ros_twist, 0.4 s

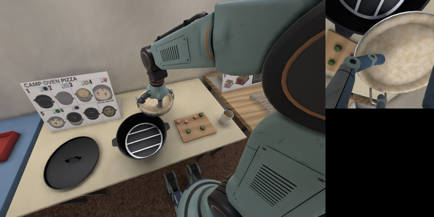R 391 105 192, 1 0 -100, 100 2 1, 127, tips 0 2 141, 90 56 133, -91 56 132. Base. Camera 53 187 619, 58 -18 -79, -30 -95 0

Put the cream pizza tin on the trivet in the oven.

twist: {linear: {x: -0.193, y: 0.148, z: 0.000}, angular: {x: 0.01, y: 0.01, z: 0.04}}
gripper: {position: 0.132}
thumb: {thumb_x: 0.000, thumb_y: 0.000, thumb_z: 0.000}
index: {index_x: 0.000, index_y: 0.000, index_z: 0.000}
middle: {middle_x: 0.000, middle_y: 0.000, middle_z: 0.000}
cmd_vel: {linear: {x: 0.000, y: 0.000}, angular: {z: 0.000}}
